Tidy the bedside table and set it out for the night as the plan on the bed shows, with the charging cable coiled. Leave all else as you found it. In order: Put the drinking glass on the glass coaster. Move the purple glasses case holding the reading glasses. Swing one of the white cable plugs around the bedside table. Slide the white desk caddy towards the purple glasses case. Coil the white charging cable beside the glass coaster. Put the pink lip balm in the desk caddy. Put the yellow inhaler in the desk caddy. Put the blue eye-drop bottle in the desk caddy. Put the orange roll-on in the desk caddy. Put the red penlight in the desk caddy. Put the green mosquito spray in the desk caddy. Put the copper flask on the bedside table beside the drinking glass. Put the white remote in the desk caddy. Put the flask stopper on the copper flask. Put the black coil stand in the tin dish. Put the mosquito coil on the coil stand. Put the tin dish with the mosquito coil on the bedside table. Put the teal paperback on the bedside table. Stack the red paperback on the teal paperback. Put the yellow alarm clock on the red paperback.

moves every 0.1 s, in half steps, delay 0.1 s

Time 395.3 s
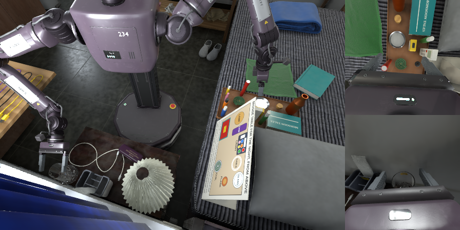C559 R361707298497542409400500503092e322619385 L611684403528596492470500405110e554556433

Re506488482
hold
hold
hold
R513496509502496500487e495500512
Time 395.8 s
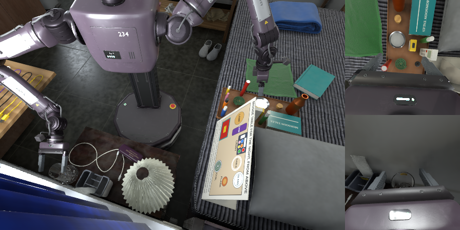C559 R361708298497542409400500503092e323616380 L611684403528596492470500405110e554556433

R529490518502490500500e490504525
R549488531502480500500e486502534
R568490543504472501500e485506541
R591498554507464502500e489512538
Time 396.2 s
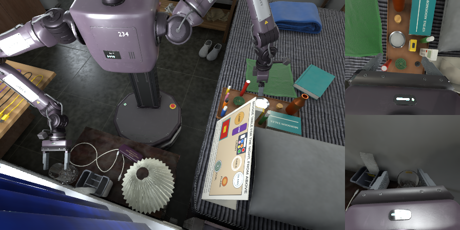C559 R367706302505544410400500495079e321616385 L611684403528596492470500405110e554556433

R606508563507458502500e494520532
R611518566507456502500e499528523
R609526568507454502500e504528509
R609532568506454501500
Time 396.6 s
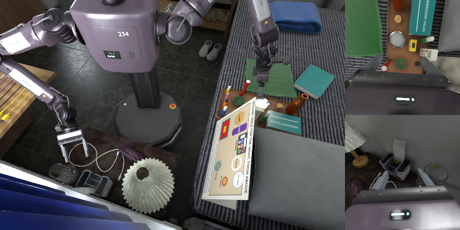C559 R390708314529549418406498466079e320621392 L611684403528596492470500405110e554556433

R607538566507454502500e516532480
R604546565505452503500e520536472
R598552565505452503500
R579554553505456503500
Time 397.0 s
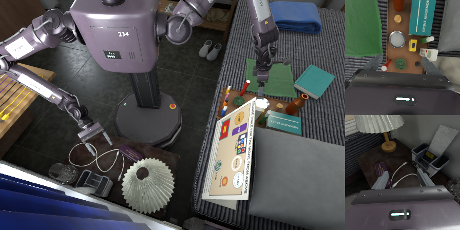C559 R414717329555553435424499435079e323628388 L611684403528596492470500405110e554556433

R555552540504464501500
R533540525502474501500
R516526515502484501500
R506514507502492500500
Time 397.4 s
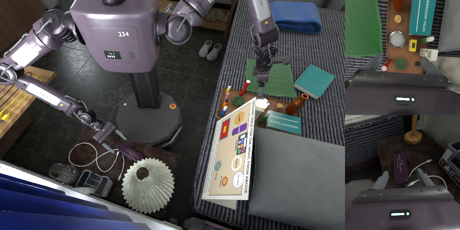C559 R427727337568556453443500418079e329634380 L611684403528596492470500405110e554556433

R501506504
hold
R500500500
hold
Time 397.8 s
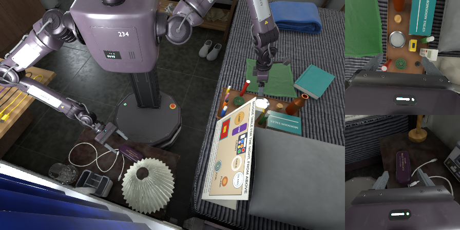C559 R429730338571556457448500415079e330635379 L611684403528596492470500405110e554556433

hold
hold
R498510500
R498522500
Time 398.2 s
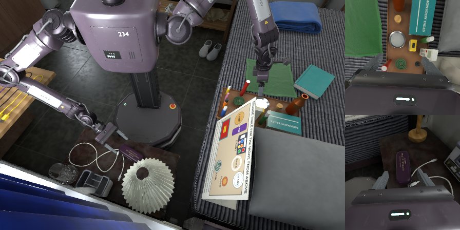C559 R429730338571556457448500415079e330635379 L611684403528596492470500405110e554556433

R498536500
R498544499
R498538500
R499526502
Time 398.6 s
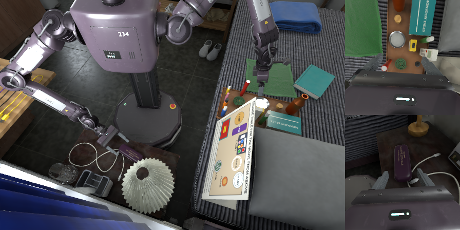C559 R429738338571556457448501415079e333640378 L611684403528596492470500405110e554556433

R499514502
hold
hold
R498498500500500500465
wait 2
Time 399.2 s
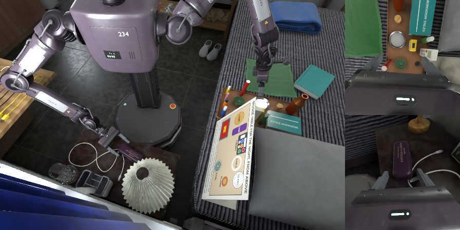C559 R429741338571556457448500415079e335642378 L611684403528596492470500405110e554556433

hold
hold
hold
R500498500
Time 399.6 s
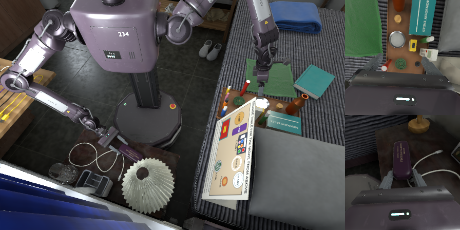C559 R429741338571556457448501415053e335642378 L611684403528596492470500405110e554556433

R500490500
R500476500
R500460500
R498452500e482470500
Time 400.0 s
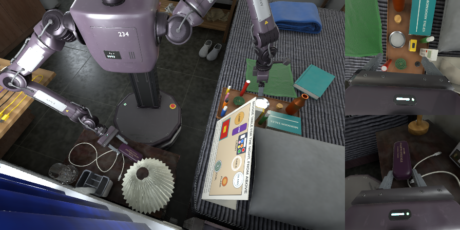C559 R429739338571556457448501415053e334641378 L611684403528596492470500405110e554556433

R499460502
R500470502
R500484500
R500494500
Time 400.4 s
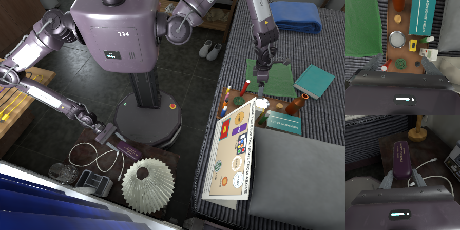C559 R429730338571556457448501415053e330635379 L611684403528596492470500405110e554556433

hold
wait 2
R500496498498506500500
R502492493498514500500
R509488487500526498500
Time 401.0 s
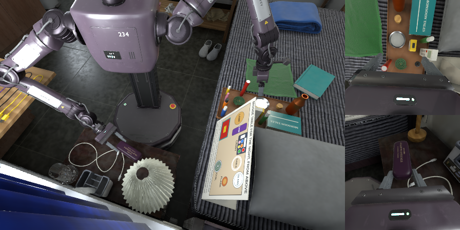C559 R429730337570556456446500416053e330635379 L611684403528596492470500405110e554556433

R516488480500538498500
R525494469500548500500
R534500461498554500500
R539504456498556499500
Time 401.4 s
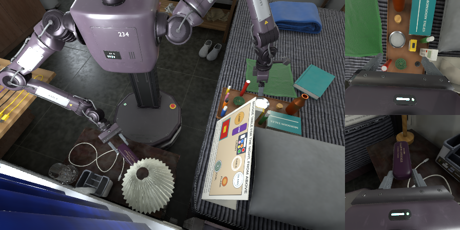C559 R431728334558556441429500430053e334642379 L611684403528596492470500405110e554556433

R540508453500558498500e595582485
R544514452500558500500
R544516452498556500500
R544520452498556500500
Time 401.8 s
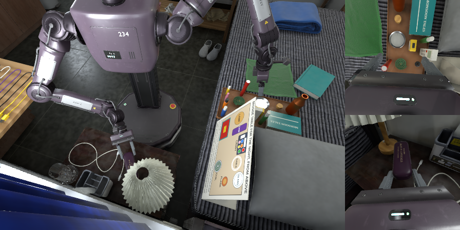C559 R441730322524556421404500471053e354660376 L611684403528596492470500405110e554556433

R544522452500556500500
R539520456500550500500
R530518464498542500500
R519514475498530500500
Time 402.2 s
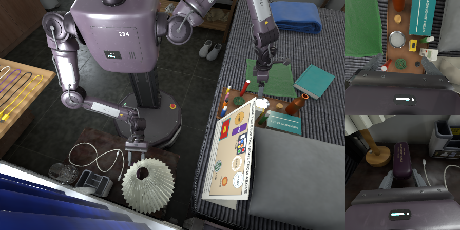C559 R451735311490556418401500512053e385671376 L611684403528596492470500405110e554556433

R509506485500518500500
R504502493500508500500
R501500498498504499500
hold
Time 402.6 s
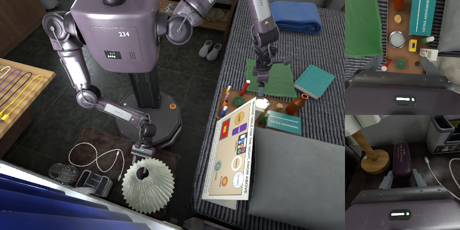C559 R454738307477556421404500528053e398672378 L611684403528596492470500405110e554556433

R500498500500500500500
hold
hold
hold
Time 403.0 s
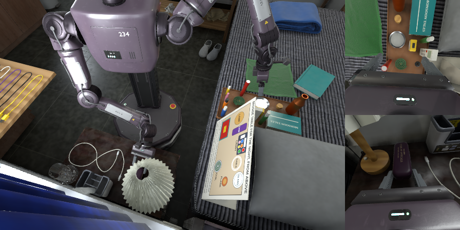C559 R453738307476556421404500529053e399672378 L611684403528596492470500405110e554556433

R495506489
R492514475
R491516473
R493514479500500500515
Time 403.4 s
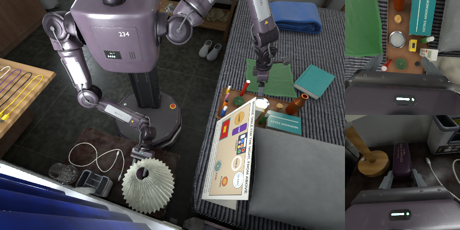C559 R452740303476556421404500529053e399672378 L611684403528596492470500405110e554556433

R495510489500500500510
hold
hold
hold
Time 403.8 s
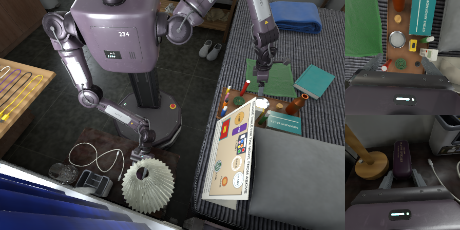C559 R452742301476555420404500529053e400672378 L611684403528596492470500405110e554556433

hold
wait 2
R503490512
R507480527500498500500
R510466543500492502500
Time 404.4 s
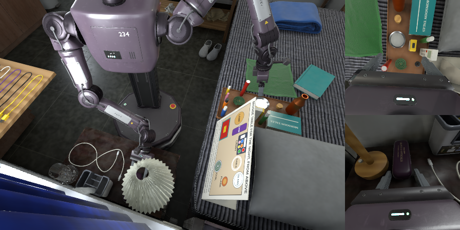C559 R452741302476556421404500529063e400672378 L611684403528596492470500405110e554556433

R509460553501484506500
R500466549500466510500
R489474538499450513500
R479480530496444509500
